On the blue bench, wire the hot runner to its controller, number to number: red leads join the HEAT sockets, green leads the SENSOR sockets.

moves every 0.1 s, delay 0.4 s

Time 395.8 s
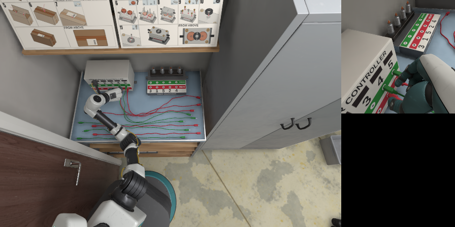C570 R407766388476572565597510524010t514529624i515566626m507543569r490541561l478540555e437771299

R481507478502471499500m500501502r500500502l501500502
R480510479501470499500
R480511480501470500500
R479513480502471500500r500499501
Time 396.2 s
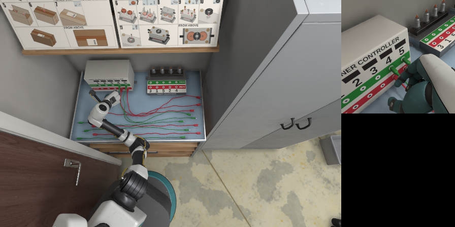C570 R400766378454571552579507561010t515529624i515565625m506543572r490541564l478539558e449777295

R478515481502471500500
R477517483502471500500
R478518485502471499500
R478522487502471499500
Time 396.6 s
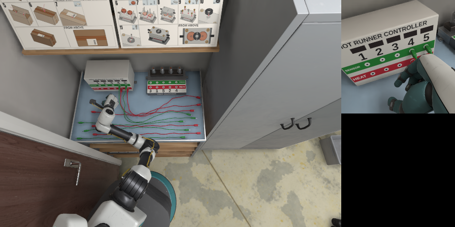C570 R391771369437571531548504588010t515529624i515565625m506544574r490541566l479539559e463779293

R478523489501472499500
R483519493501480500500
R490512497501489501500
R495506499
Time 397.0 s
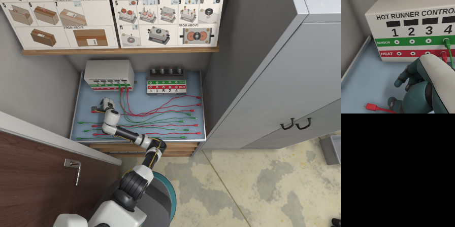C570 R381778361431572506509501600010t515529624i515565625m506544574r490540566l479539559e474777293

R498501500500499500500
hold
hold
hold
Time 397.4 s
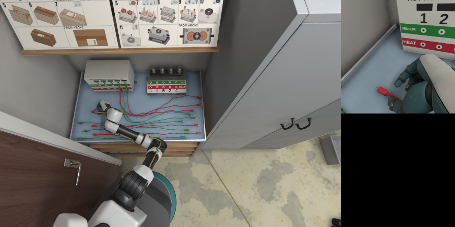C570 R375786358431572489484500599010t515529624i515565625m506544574r490540566l479539559e475777293

R491503501
R482510502500501500500
R476518501
R479522501
R487518500
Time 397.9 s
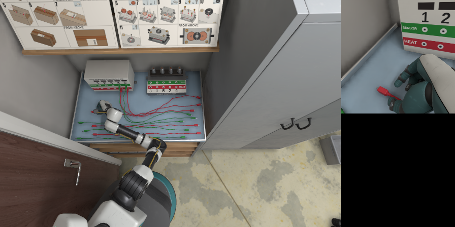C570 R375786358431572489484500599010t515529624i515565625m506544574r490540566l479539559e474777293

R495511500
hold
Rt500500501
hold
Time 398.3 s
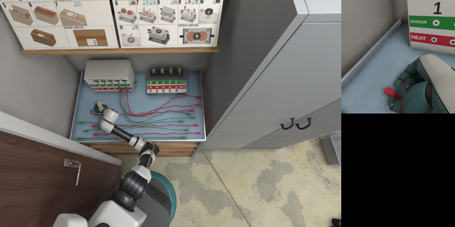C570 R367793360431572489485500599010t515529624i515565625m506544574r490540566l479539559e462783288

hold
Rt499499500
R500500499t499505500i500495500
R500501499
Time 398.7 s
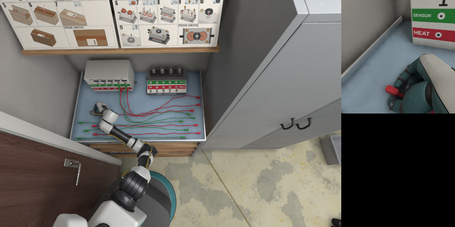C570 R366796360431572490485500599010t515529624i515565625m506544574r490540566l479539559e460784286

Rt499505500i500495500
R500500498t499506500i501494500
R501494498500501499500t499506500i501494500
R502483499500504499500t499506498i501494498
R506470501501512499500t501515494i502485494m500500498r500500497l500500498
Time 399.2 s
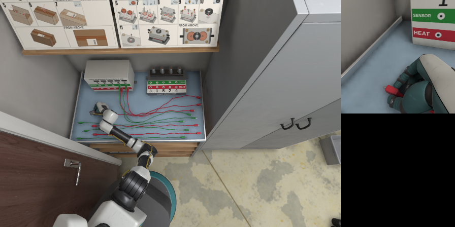C570 R366796360431572490485500599005t516533625i515561626m506544574r490540566l479539559e460784286

R512463502501521499500t502516493i503484493m500500497
R517465503502528499500t502514495i502486495m500500497r500500497l501500497
R521473505502531499500t503517494i503484494m500500497r500500497
R522483507502532498500t503519493i503481492m500500497r500500497l501501498
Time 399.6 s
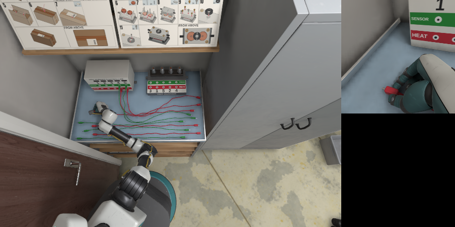C570 R367792360431572492489500599002t515535625i516559626m506544574r490540566l479539559e460783287

R523489509502532498500t503522491i504478490m500500497r500500497l500500498
R523494511502533498500t503524490i503476489m500500497r500500497l500500498
R523497512502533498500t504527488i504474487m500500497l500500498
R523500513502533498500m500500497r500501497l500501498
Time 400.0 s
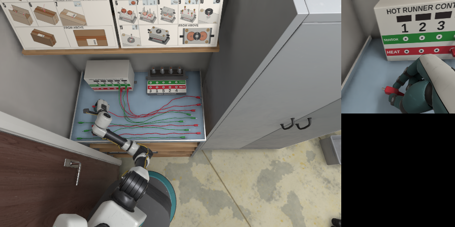C570 R374780363435573520527498596000t515536624i516558626m506544570r490540562l479540556e453785284

R522503515502532498500m500500497l500501498
R521505517502532498500m500500497l500501498
R521507519502532498500t504524490i503476489m500501498r500501499
R519510522502532498500t504521492i502479491l500501499
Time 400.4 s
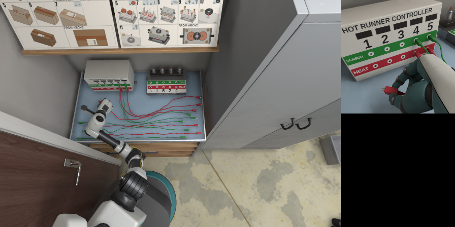C570 R384779369452574548566495575000t515537624i518558625m506544566r490540559l479540554e442786280

R517513526501530498500t503514495i501486494m500501499r500501499l500501499
R512512525501524499500t503512496i502488496r500501499
R507509519501515499500t503513495i502487495r500501499
R503505511501507500500t503516495i503483494r499502499
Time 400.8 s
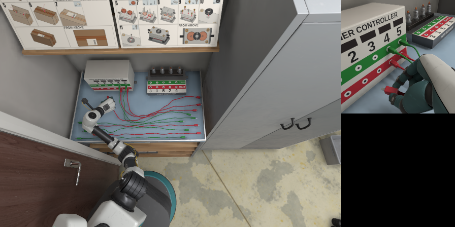C570 R394782378480573565592491539000t516536624i517558625m506545563r490541557l478541551e432782283

Rt502514495i503485494
Rt501511497i502487496
hold
Rt501512496
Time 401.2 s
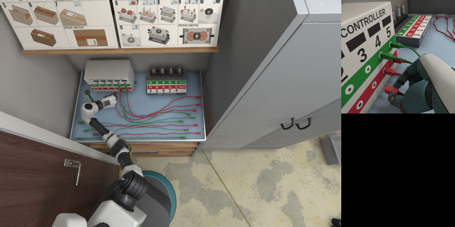C570 R398787387501572569599489510001t517536624i516559625m506545562r490542556l478542551e423772290

hold
R500498501497500499500
R500496504492500499500
R499495506491500499500
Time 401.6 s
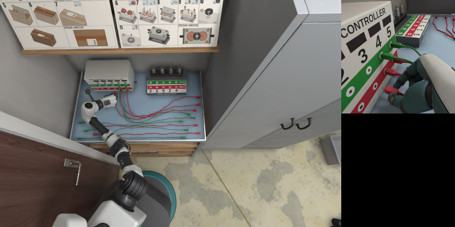C570 R399787388501572569599490509001t517536624i516559626m506545562r489543555l478542551e422771291

R500497506494500500500
R500499505
R501498505
R500497504
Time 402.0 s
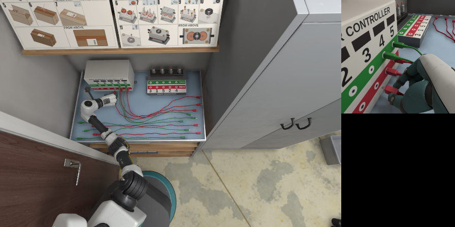C570 R399787389502577564599490510001t517536624i516559626m506545562r489543555l478542551e421769293

R499497503
R499498502
Rt503514495i503484494
R500499501t503517494i504481492
